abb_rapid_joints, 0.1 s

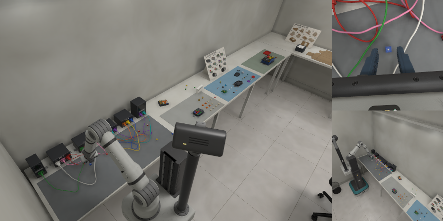R joints 84 46 111 -101 6 114, 98 -586 75, -6 -42 -91, -99 15 0, 34. Torso joints 584. Base. Camera 422 421 1419, -56 -50 -66, -70 71 6
MoveAbsJ [83.9,46.1,110.7,-101.0,6.3,114.2], vmax, fine, tool0;
g_MoveTo 34.1;
Set_torso [583.9];
Set_base [0.0,0.0,0.0];

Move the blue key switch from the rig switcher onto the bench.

MoveAbsJ [83.8,41.3,112.1,-69.2,6.6,82.3], vmax, fine, tool0;
g_MoveTo 39.8;
Set_base [0.2,0.0,0.0];
